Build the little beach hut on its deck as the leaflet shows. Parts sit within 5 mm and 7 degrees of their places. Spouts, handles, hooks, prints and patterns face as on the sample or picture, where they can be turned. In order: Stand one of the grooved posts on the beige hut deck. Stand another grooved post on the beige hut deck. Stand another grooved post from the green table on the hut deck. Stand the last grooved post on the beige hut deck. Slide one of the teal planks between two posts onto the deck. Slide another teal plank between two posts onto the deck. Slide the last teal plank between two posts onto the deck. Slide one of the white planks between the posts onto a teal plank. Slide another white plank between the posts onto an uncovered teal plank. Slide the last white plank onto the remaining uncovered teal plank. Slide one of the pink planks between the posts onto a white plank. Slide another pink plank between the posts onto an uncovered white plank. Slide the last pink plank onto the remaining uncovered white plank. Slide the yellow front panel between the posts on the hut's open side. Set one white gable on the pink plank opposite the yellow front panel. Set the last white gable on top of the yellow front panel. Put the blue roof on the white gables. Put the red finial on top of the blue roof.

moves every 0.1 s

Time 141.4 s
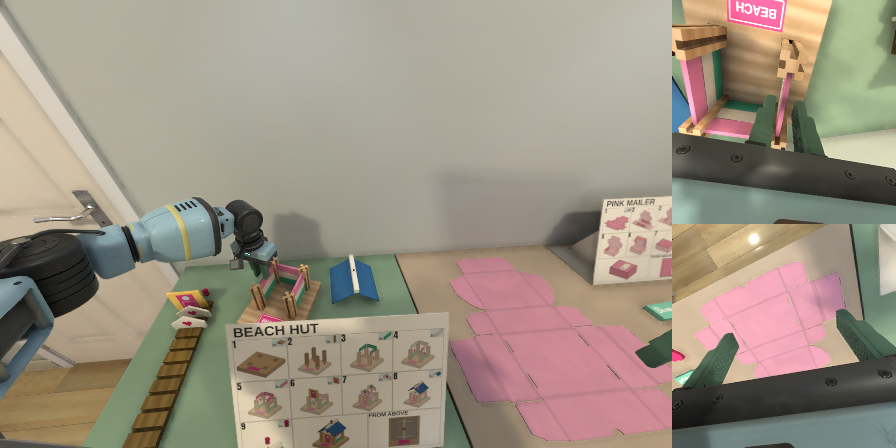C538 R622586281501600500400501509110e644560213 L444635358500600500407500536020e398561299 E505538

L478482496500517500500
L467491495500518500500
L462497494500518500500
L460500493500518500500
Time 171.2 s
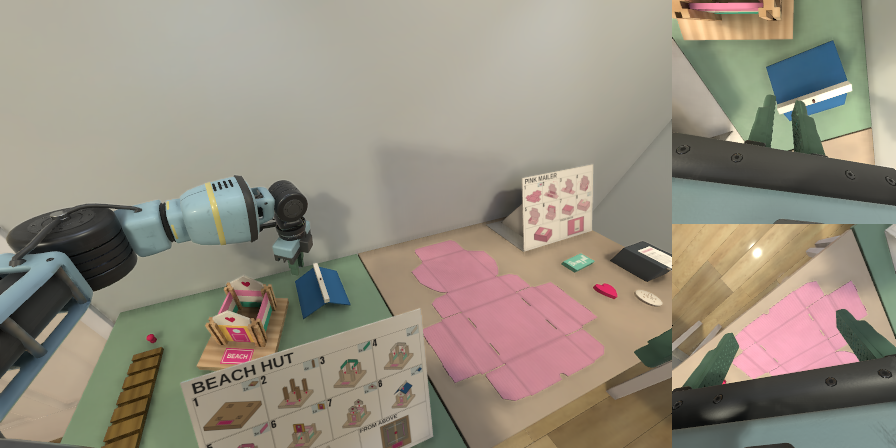C538 R622586281501600500400501509110e644561213 L474620350499600500529500596020e412555305 E505538

hold
hold
L500496500500502500516
L500492500500505500500
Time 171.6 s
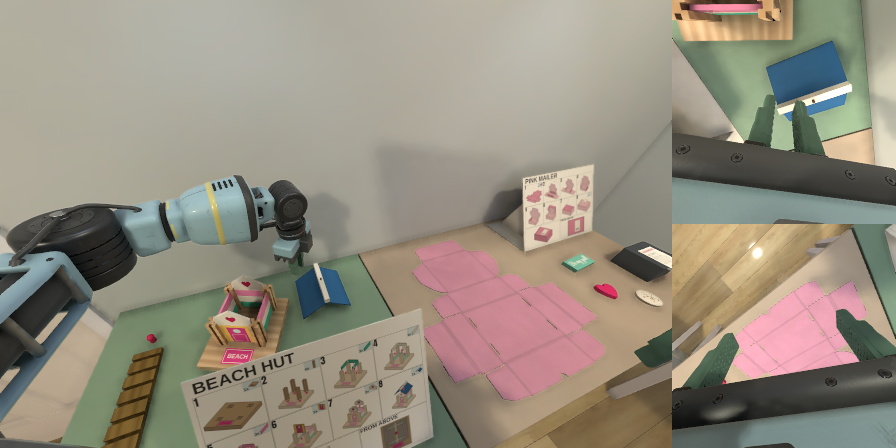C538 R622586281501600500400501509110e644560213 L474619350500600500530500595026e412555305 E505538

L500487500500508500500
L501484501500512500500
L505491505500516500500
L510502508500518500500
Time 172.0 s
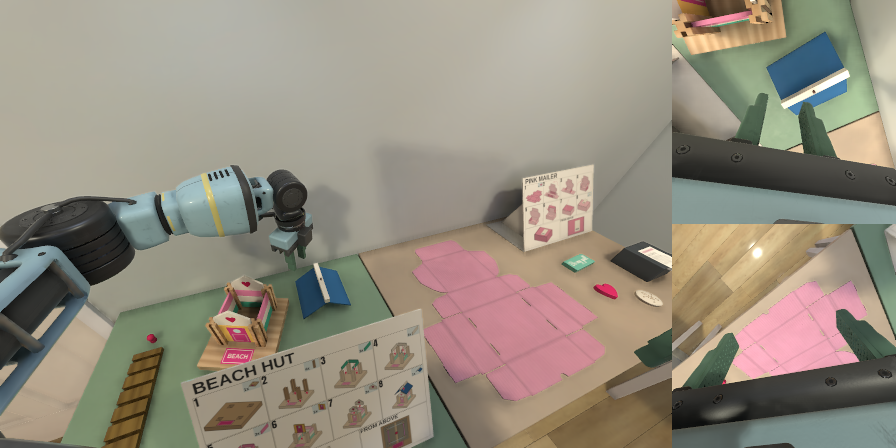C538 R622586281501600500400501509110e645560213 L475614352500600500546500589036e413553306 E505538

L513514512500518500500
L514521514500518500500
L514524514500519500500
L515523515500519500500
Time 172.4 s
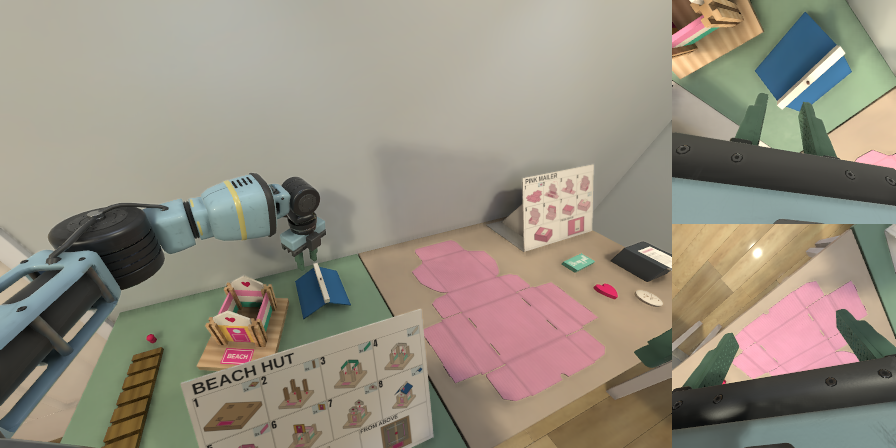C538 R622586281501600500400501509110e644560213 L480622357500600500569501572036e422557308 E505538

L515524515500518500500
L515524514501518500500
L512525512501518500500
L509525510501518500500
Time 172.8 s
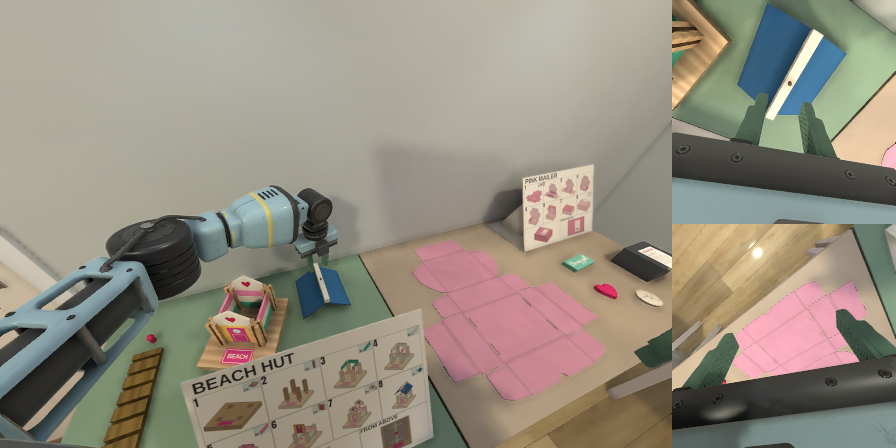C538 R622586281501600500400501509110e644560213 L487633363500600499586501550036e435564308 E505538

L505525505500517500500
L502523502500514500500e511509498
L500518501501509500500e505506499
L500511500501505500500e503505498
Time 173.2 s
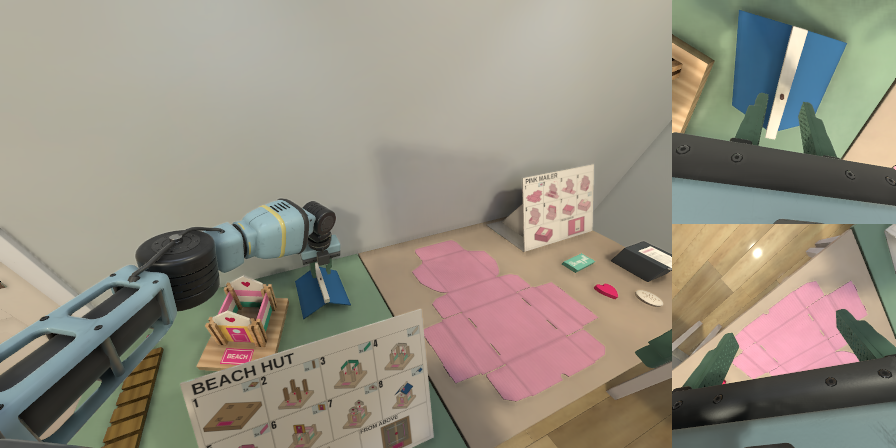C538 R622586281501600500400501509110e644560213 L488642364499600500595501531036e441568307 E505538

L500506500e502503499
hold
hold
hold
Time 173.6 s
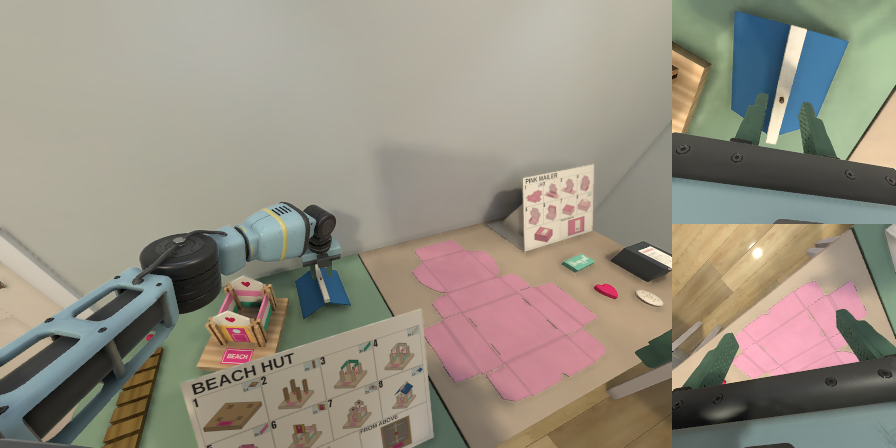C538 R622586281501600500400501509110e644560213 L488644364499600500596501530036e441569307 E505538

hold
hold
L500503499
L499508498499500499500
L499514498
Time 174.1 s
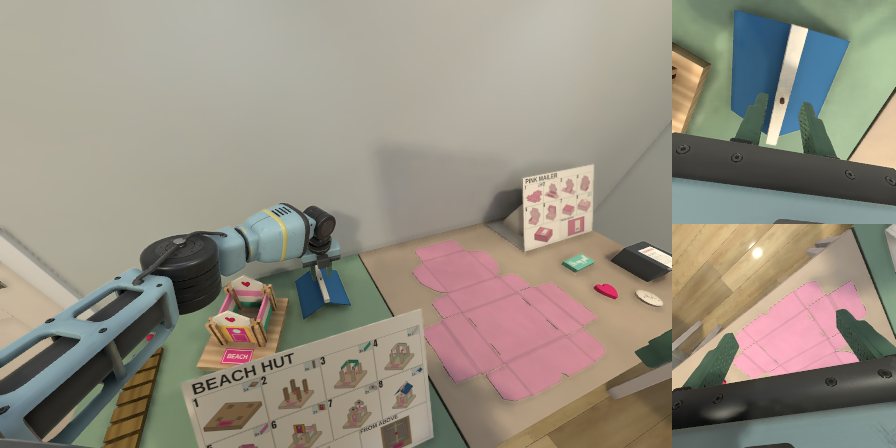C538 R622586281501600500400501509110e644560213 L488645364500600499595500530036e441570307 E505538

L499518498
L500516498
L500510500
L500505500
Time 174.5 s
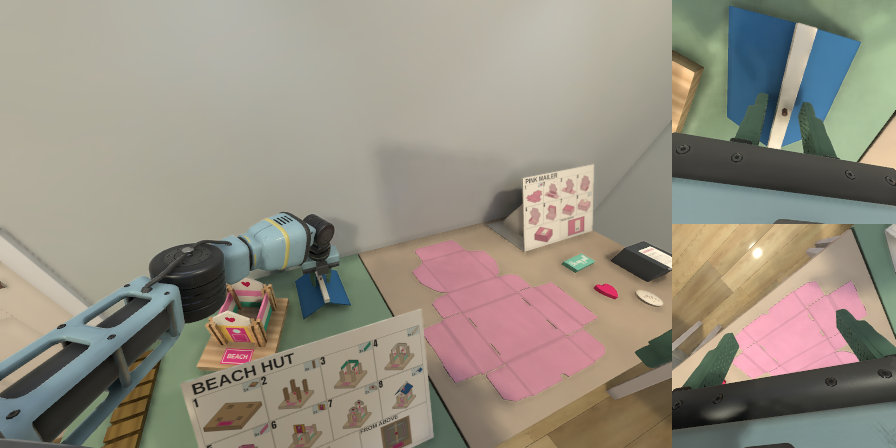C538 R622586281501600500400501509110e644560213 L488652364500600499595500530036e443573305 E505538

hold
hold
L500500500500500500464
hold
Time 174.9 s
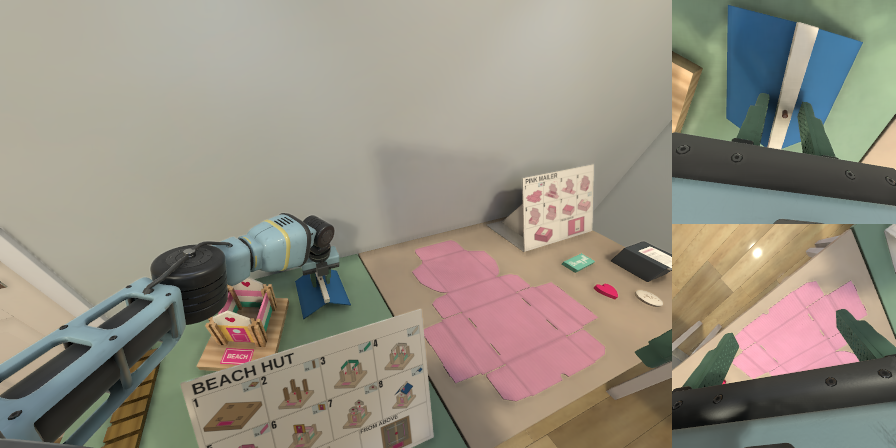C538 R622586281501600500400501509110e644560213 L488652363500600499595500530026e443574305 E505538

hold
hold
hold
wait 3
L500494500
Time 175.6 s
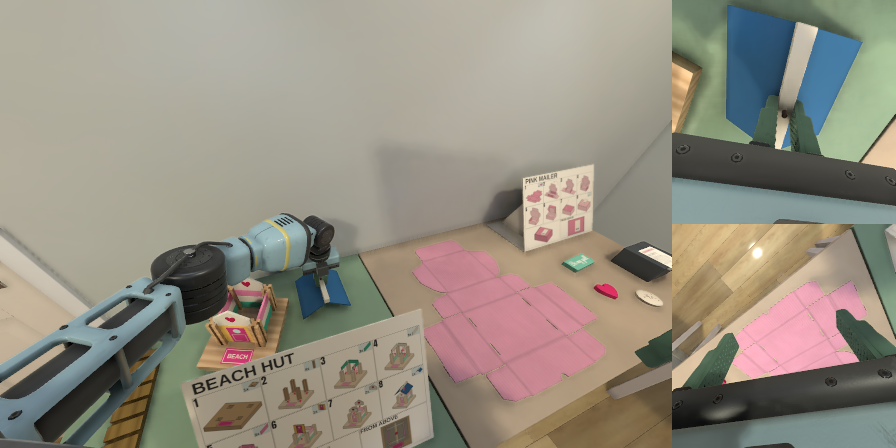C538 R622586281501600500400501509110e644560213 L488652363500600499595500530015e443574305 E505538

L500486500500501500500
L500472500500502500500
L500461500500503500500
L499452500500504500500e486472506
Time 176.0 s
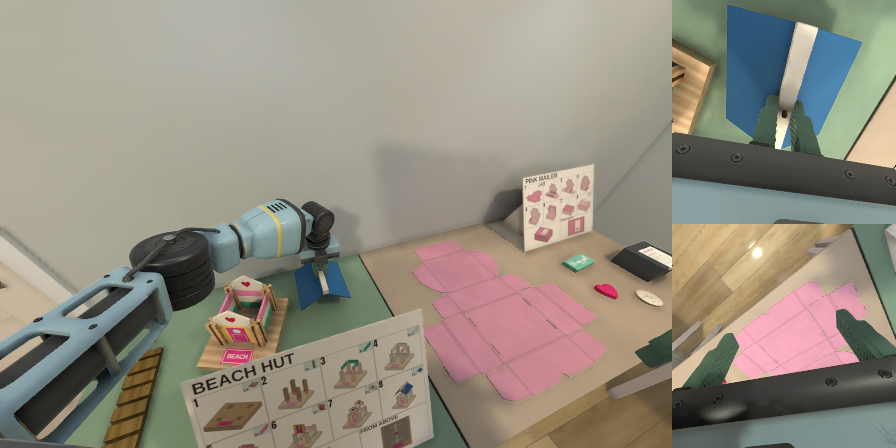C538 R622586281501600500400501509110e644560213 L488638363500600499597500526015e438568307 E505538

L498448498500505500500e485469505
L493445495500505500500e478470504
L485448491499505500500e471473502
L476453487499505500500e464476498
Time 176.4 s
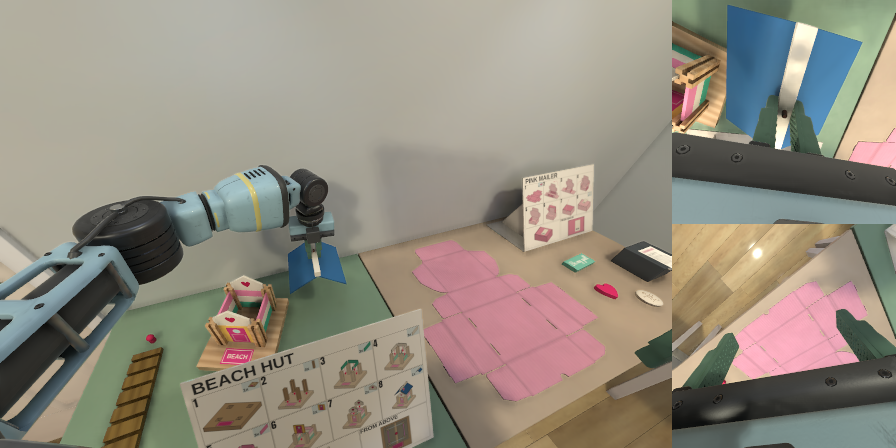C538 R622586281501600500400501509110e644560213 L483615361500600499598500519015e428555309 E505538

L470458483500505500500e458478494
L463466478500506500500e453482490
L458476475499506500500e451488486
L454485474499505500500e450493481
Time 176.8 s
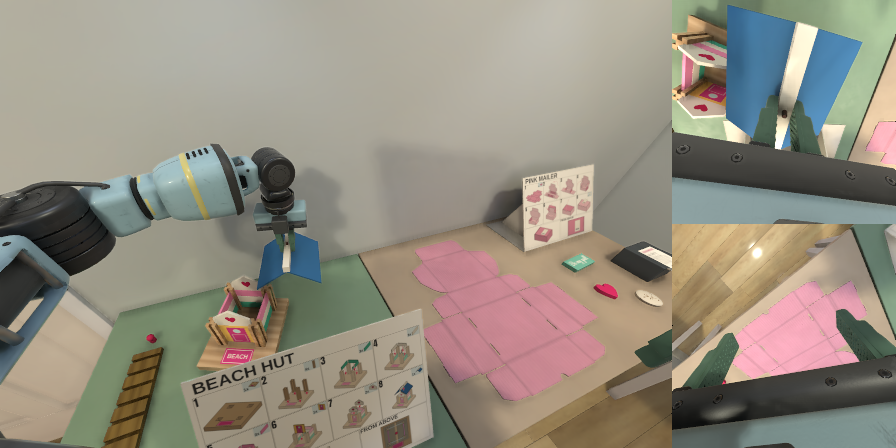C538 R622586281501600500400501509110e644561213 L466602351500600500599500510015e408547304 E505538

L452494473499505500500e450497477
L452499472499505500500
L452503472499505500500
L455508474500505500500
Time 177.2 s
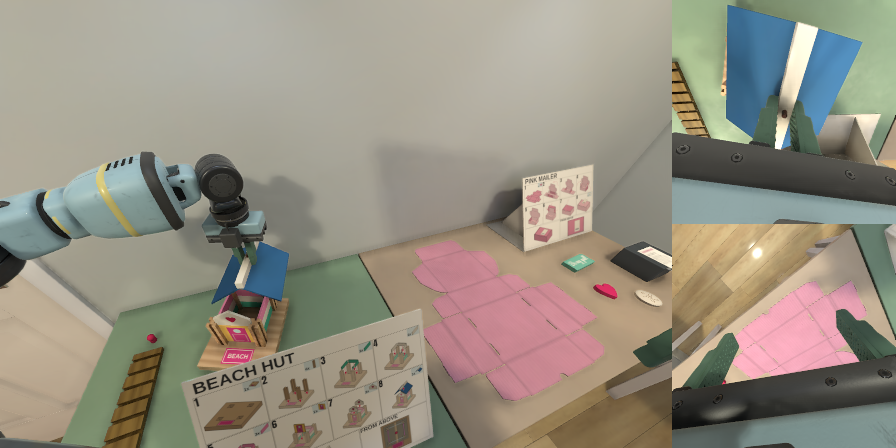C538 R622587281501600500400501509110e644561213 L445602339500600499600500503015e387547293 E505538

L461517477500505500500
L475529486500505500500
L491536495499504500500e495511495
L499530500499503501500
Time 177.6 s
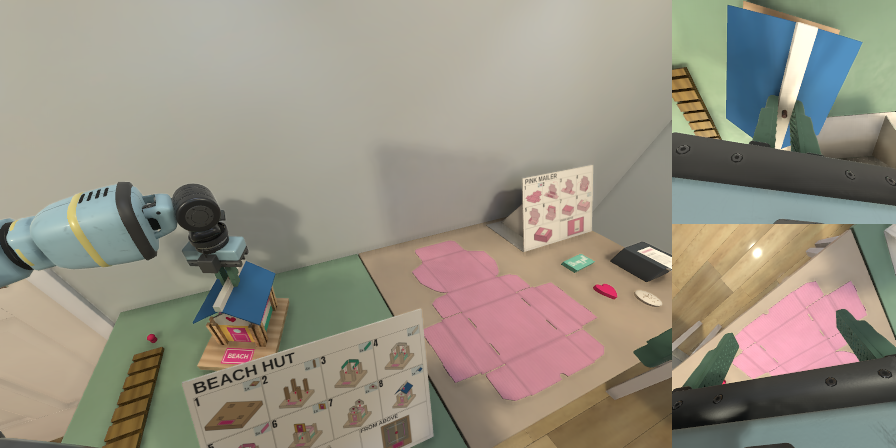C538 R622587281501600500400501509110e645561213 L437615334500600498600500496015e377552285 E505538

L500518501
L500507500
L500502499
hold
hold
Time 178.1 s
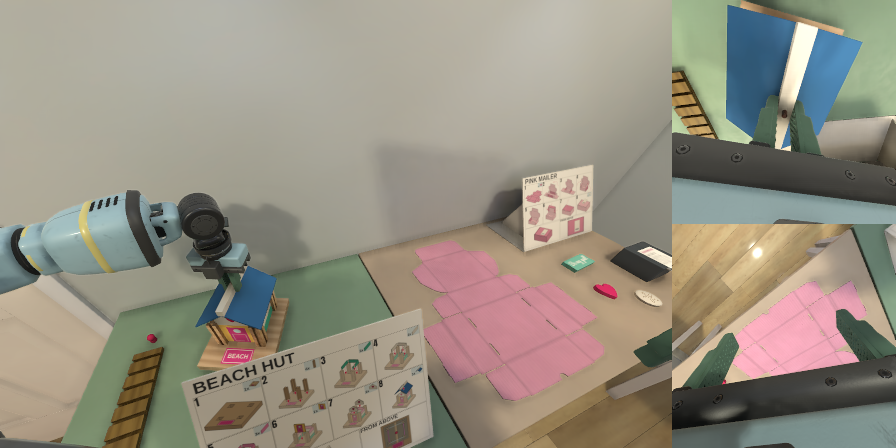C538 R622586281501600500400501509110e644560213 L436618334500600499600500495015e378553285 E505538

hold
L500500501
L499501502
L499503501501501500500
L500504501
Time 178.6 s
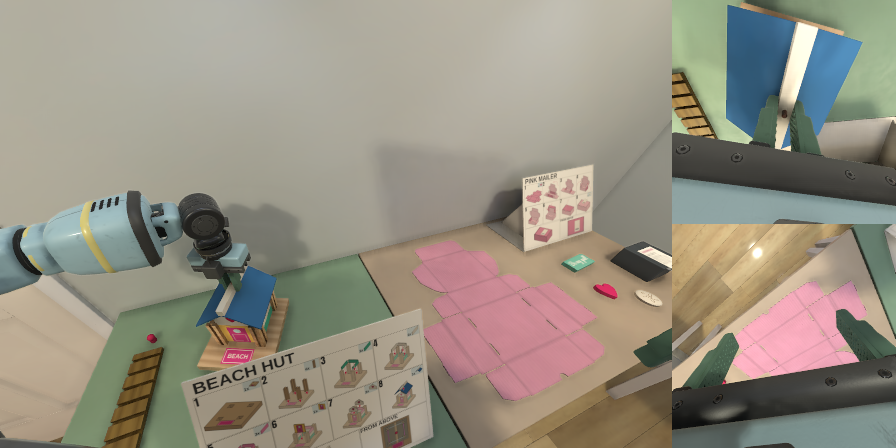C538 R622587281501600500400501509110e644560213 L436619334500600499600500495015e378554285 E505538

L500505500
L500505500
L500505500
L500505500
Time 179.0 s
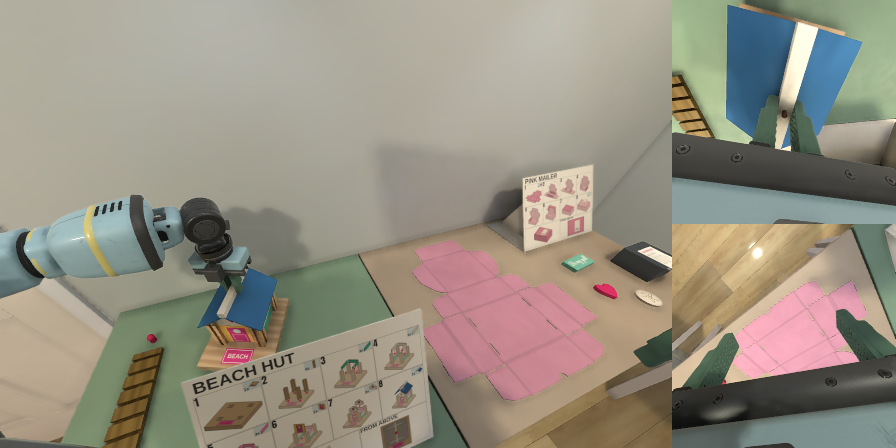C538 R622586281501600500400501509110e644560213 L436621335500600500600500494015e378555285 E505538

L500506500
L500506500
L500505500
L500500500
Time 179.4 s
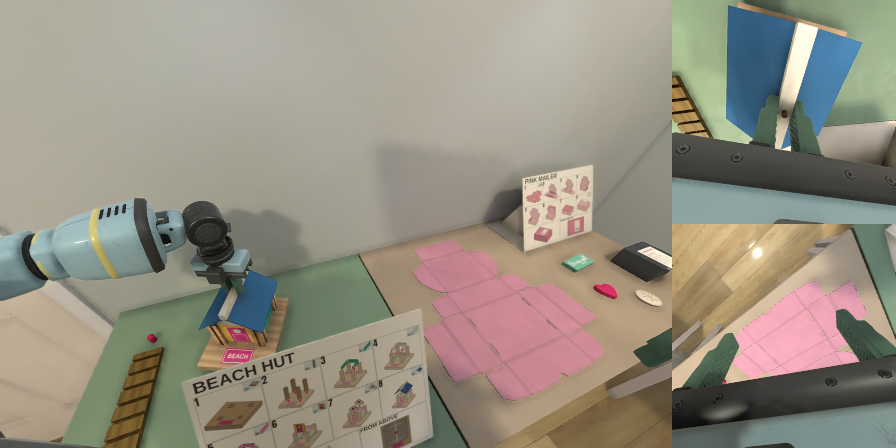C538 R622587281501600500400501509110e644561213 L436623335500600499600500494015e378555286 E505538

hold
hold
hold
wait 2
L500500500500500500521
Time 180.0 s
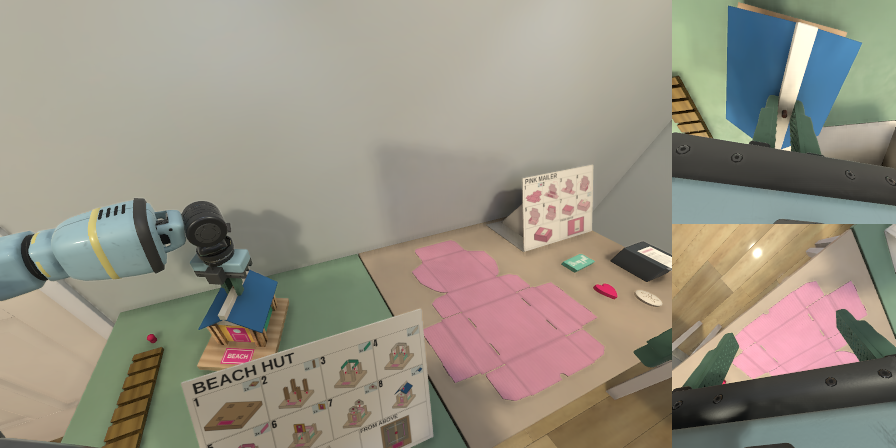C538 R622587281501600500400501509110e644561213 L436623335500600500600500494015e378555285 E505538

hold
hold
hold
L500499500
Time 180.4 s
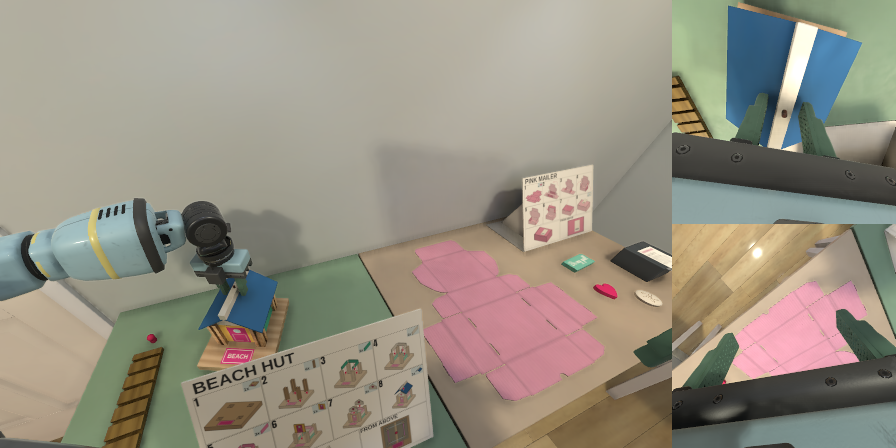C538 R622586281501600500400501509110e644561213 L436623335500600500600500494036e378555285 E505538

L500494500
L500487500500499499504
L499476499500496499500
L493472498499493500500
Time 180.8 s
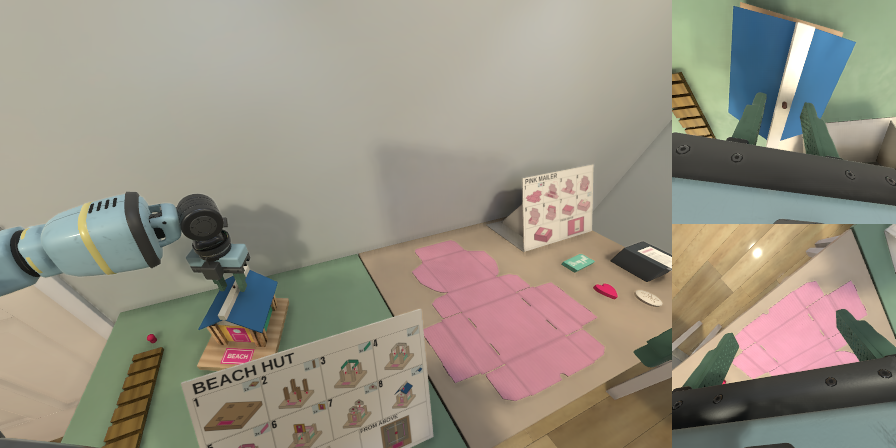C538 R622586281501600500400501509110e644560213 L436617334501600500600499497040e377553285 E505538

L476485496499491500500
L459501494500489500500
L451510493500489500500
L451513493500490500500
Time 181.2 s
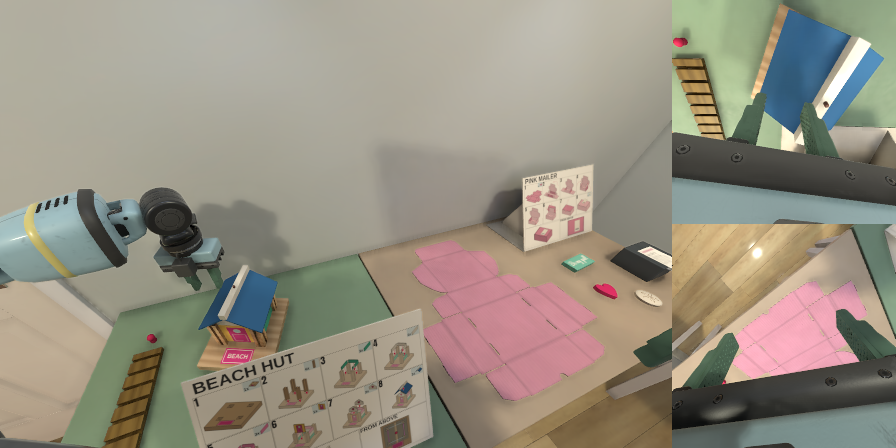C538 R622587281501600500400501509110e645561213 L421615332501600499599499512040e369553275 E505538

L451514493500490500500e481499471
L451514493500489500500
L452514493500489500500
L451515492500490500500
